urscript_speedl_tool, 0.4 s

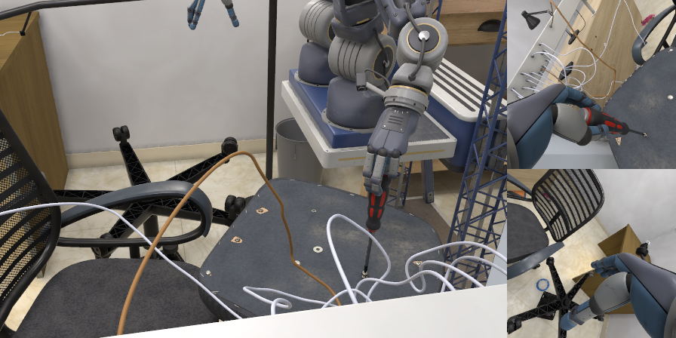R -89 337 1220, 0 100 0, -98 0 -18, 81, tips 13 -10 103, 18 89 104, 3 90 105, -11 90 102. L 193 434 688, -2 100 -5, 47 5 88, 21, tips 11 -20 104, 19 -52 105, 5 -55 105, -8 -36 47. Camera 1289, 0 51 86, 100 -1 0

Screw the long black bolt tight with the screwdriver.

speedl(in_tool([-0.002, 0.000, 0.000, 0.00, 0.00, 0.00]), a=5) # right
rq_move(0) # right
set_thumb([0.000, 0.000, 0.000]) # right
set_index([0.000, 0.000, 0.000]) # right
set_middle([0.000, 0.000, 0.000]) # right
set_ring([0.000, 0.000, 0.000]) # right
speedl(in_tool([0.007, 0.002, 0.000, 0.02, 0.10, 2.08]), a=5) # left
rq_move(236) # left
set_thumb([0.000, 0.000, 0.000]) # left
set_index([0.000, 0.000, 0.000]) # left
set_middle([0.000, 0.000, 0.000]) # left
set_ring([0.000, 0.000, 0.000]) # left
